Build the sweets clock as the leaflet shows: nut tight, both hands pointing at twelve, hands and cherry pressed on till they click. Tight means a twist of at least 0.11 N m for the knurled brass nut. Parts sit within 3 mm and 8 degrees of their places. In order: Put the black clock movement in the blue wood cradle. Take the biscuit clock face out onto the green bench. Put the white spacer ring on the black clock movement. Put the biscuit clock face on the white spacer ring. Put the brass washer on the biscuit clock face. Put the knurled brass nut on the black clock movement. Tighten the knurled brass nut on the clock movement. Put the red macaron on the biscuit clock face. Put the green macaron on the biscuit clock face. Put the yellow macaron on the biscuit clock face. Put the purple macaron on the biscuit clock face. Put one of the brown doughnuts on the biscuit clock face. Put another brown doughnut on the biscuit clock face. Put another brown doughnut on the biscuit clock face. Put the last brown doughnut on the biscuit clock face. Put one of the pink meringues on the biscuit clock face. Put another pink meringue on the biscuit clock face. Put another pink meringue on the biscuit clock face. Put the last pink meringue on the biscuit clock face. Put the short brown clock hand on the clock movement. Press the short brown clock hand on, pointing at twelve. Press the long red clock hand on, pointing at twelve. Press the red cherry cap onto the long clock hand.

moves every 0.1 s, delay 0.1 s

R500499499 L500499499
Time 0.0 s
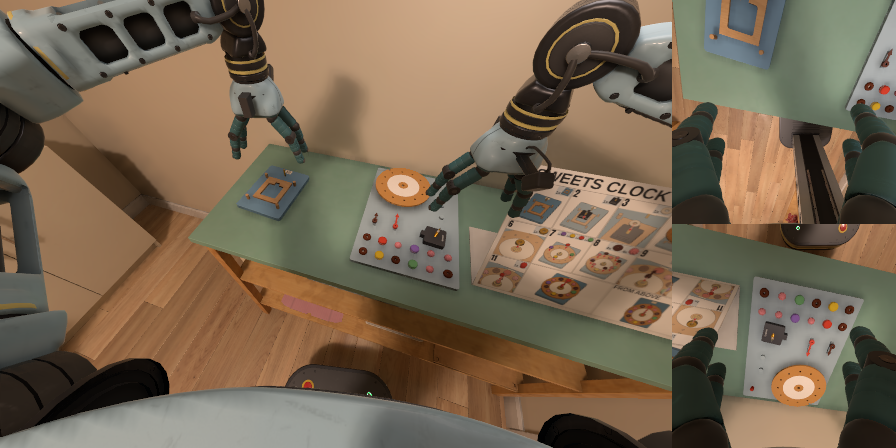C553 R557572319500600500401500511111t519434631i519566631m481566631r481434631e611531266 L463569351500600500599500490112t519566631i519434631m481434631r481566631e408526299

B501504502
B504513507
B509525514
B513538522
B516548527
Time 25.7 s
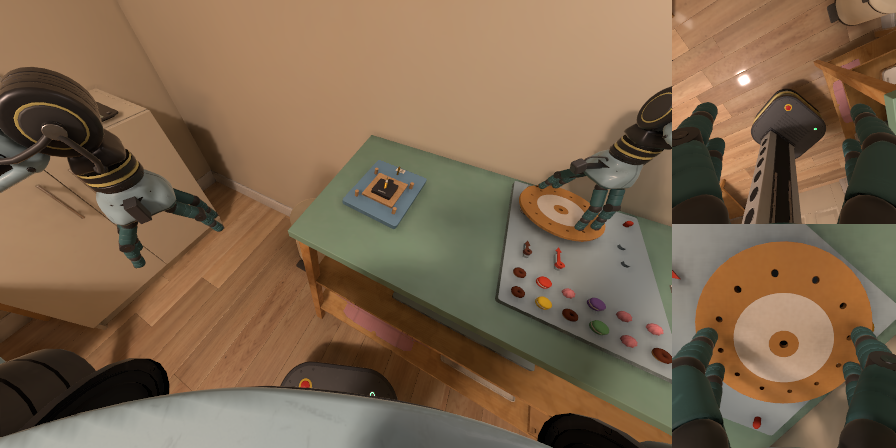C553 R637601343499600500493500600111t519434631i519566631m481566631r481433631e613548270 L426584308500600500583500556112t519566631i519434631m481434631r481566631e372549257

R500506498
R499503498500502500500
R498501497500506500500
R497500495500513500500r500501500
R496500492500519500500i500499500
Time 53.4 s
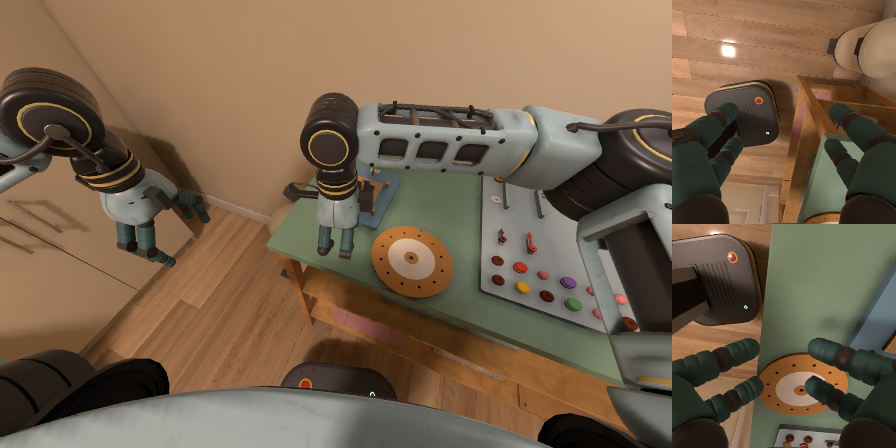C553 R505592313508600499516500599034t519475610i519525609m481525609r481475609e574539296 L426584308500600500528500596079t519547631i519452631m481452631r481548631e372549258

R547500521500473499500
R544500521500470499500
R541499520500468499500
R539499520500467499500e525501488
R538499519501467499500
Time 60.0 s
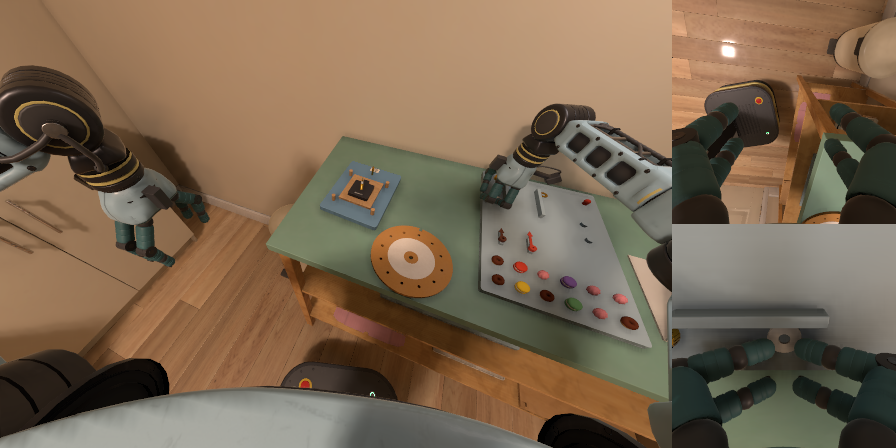C553 R600612358489599505462500407013t519486610i519515610m481513609r481487609e606555278 L426584308500600500528500596079t519547631i519452631m481452631r481548631e372549258

Rm500495500r500505500
Rm500495500r500505500
Rm500495500r500505500
Rt500501500i500499500m500499499r500501499
Rt500503499i500496498m500497497r500503497
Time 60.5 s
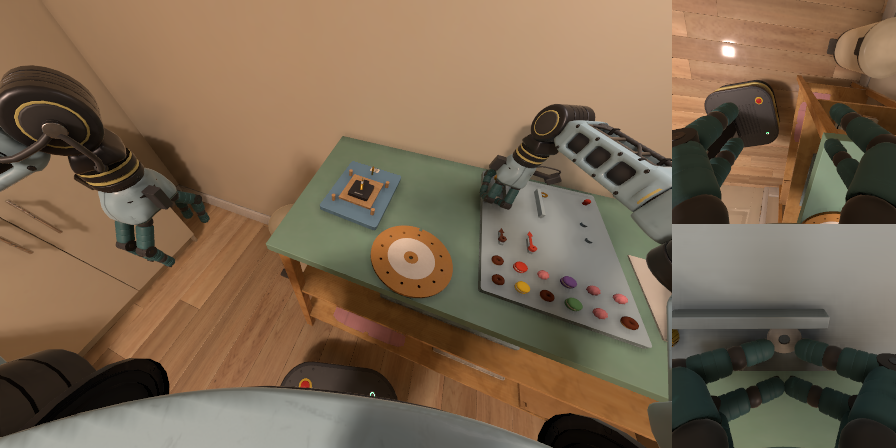C553 R600612358489599505462500407014t519485608i519516608m481507610r481493610e606555278 L426584308500600500528500596079t519547631i519452631m481452631r481548631e372548258

Rt500505498i500493497m500495495r500505495
R500500499
R500499499
R500498499i500493496
R500497499e499496502
R500492499e500493500
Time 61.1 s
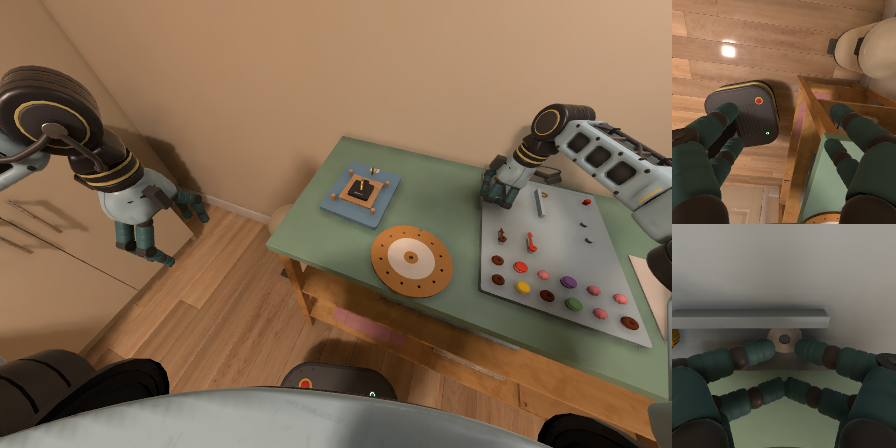C553 R600612357489599505462500407013t519486609i519515609m481506608r481494608e606555278 L426584308500600500528500596079t519547631i519452631m481452631r481548631e372549257

R499485499t500504498i500494497m500497498r500503498
R493474499500501500500t500502499i500496498m500498499r500501499
R481462500500502500500m500499500r500501500
R465459502500504500500
R448465503500506500500m500498499r500502499
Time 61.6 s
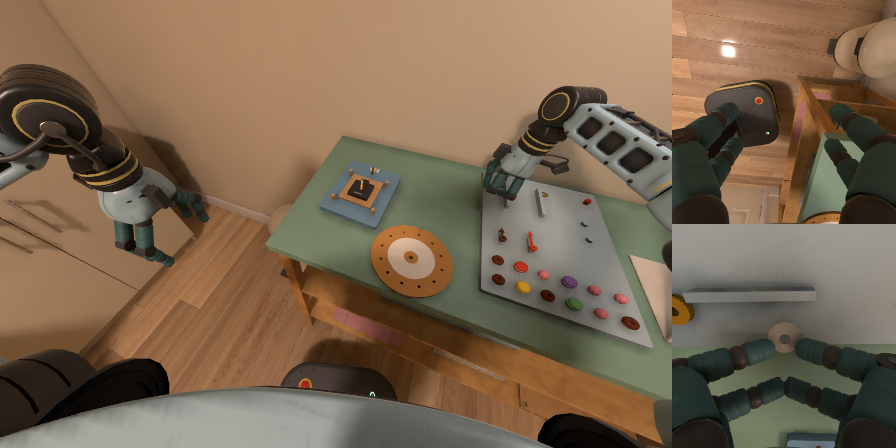C553 R595601358489599505460501408013t519486609i519515609m481507609r481493608e606550278 L426583308500600500528500596079t519547631i519452631m481452631r481548631e372548258

R436476504500507501500i500495497m500498498
R430486504500508501500t500503498m500497498r500503498e482494517
R428493504500509501500i500494496m500496497r500504497e479495518
R427497504500509500500t500504497i500493496e475495519
R426499503500509500500m500495497r500505497
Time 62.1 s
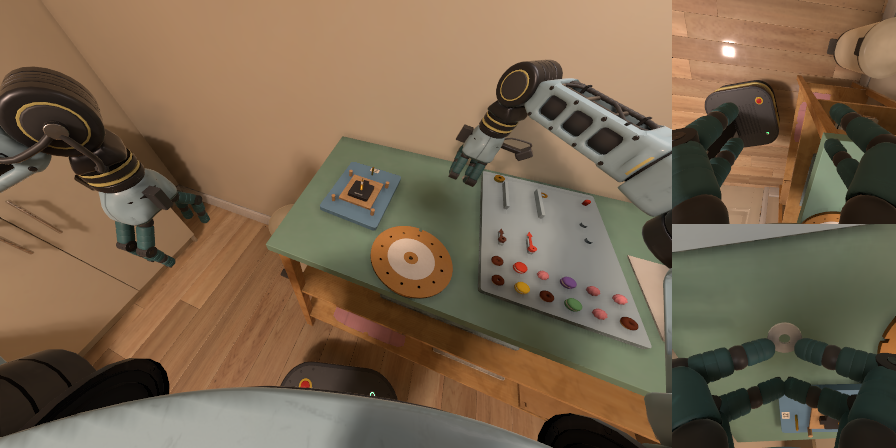C553 R567595360490599506450501413013t519486609i519515609m481506608r481494608e599547285 L426584308500600500528500596079t519547631i519452631m481452631r481548631e372549257

R426499504500509500500
R426500504500509501500
R426500504500509501500r500504497
R426500503500508501500e454498520
R427499503501508501500e449495520
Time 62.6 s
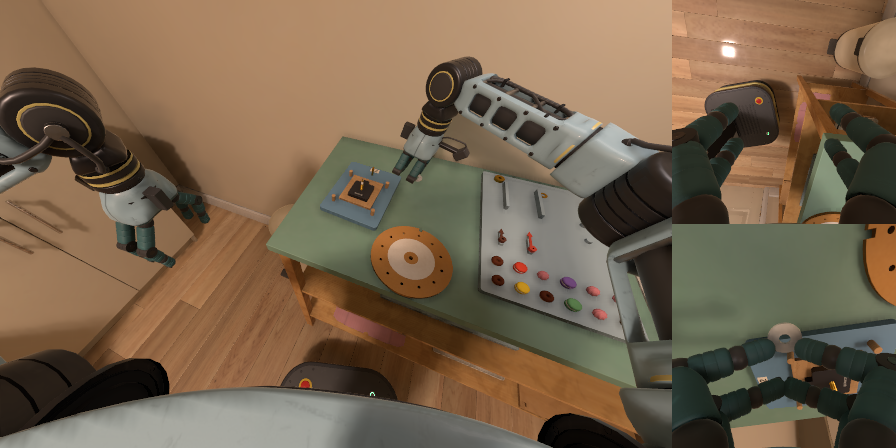C553 R536595362491599507439500421013t519486609i519515609m481506608r481494608e583547294 L426584308500600500528500596079t519547631i519452631m481452631r481548631e372549257

R431499503501507501500
R439499502501506501500
R452499501
R466499501
R480499500t500503498m500497497r500503497
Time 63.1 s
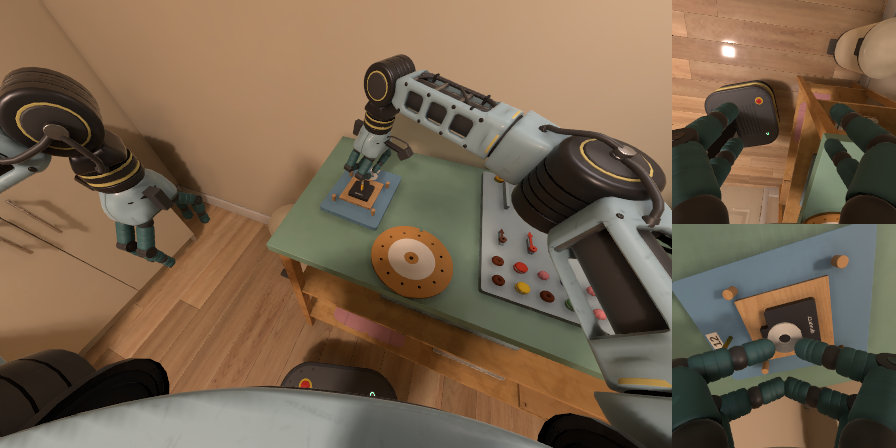C553 R513595363491599508433500425013t519486609i519515609m481506608r481494608e565546298 L426584308500600500528500596079t519547631i519452631m481452631r481548631e372549257

R490500499t500502499i500495497m500499499r500501499
Ri500496498
Rt500502499
hold
R501499499
hold
R501499501
R501500502
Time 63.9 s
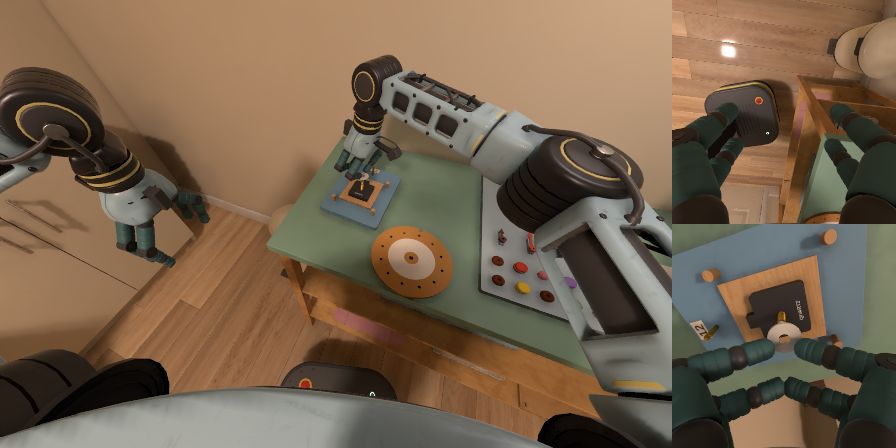C553 R510595364491599508434500425013t519486609i519515609m481506608r481494608e562546299 L426584308500600500528500596079t519547631i519452631m481452631r481548631e372549257

R501503502
R501506501
R501510500
R501512499
R501513499
